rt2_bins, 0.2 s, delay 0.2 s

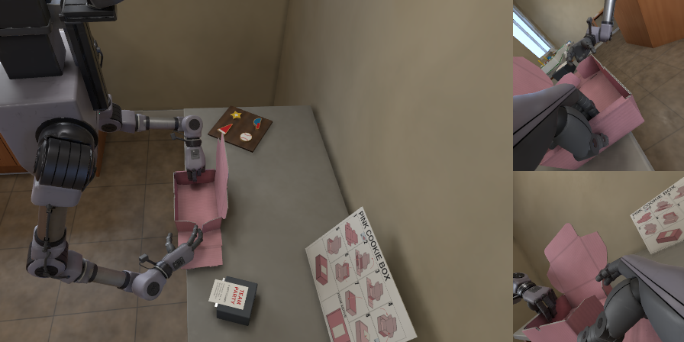R 269 -120 89, 18 95 -25, 95 -11 28, 85, tips 15 -1 124, 25 97 126, 5 101 125, -11 40 66, -27 38 59. L 337 165 45, 1 -8 -100, 10 99 -8, 4, tips 14 -33 123, 21 -53 122, 5 -53 121, -12 -44 55, -28 -40 51. Base. Camera 266 -819 1252, 22 61 -76, 97 -24 8

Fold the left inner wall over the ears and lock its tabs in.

0 131 123 128 105 119 146 105 128 130 128 127 123 128 128 122 128 128 128 128 128 128 128 128 128 128 128 128 128 255 128 128 128 128 128 128 128 128 128 128 128 128 128 128 128 128 128 128
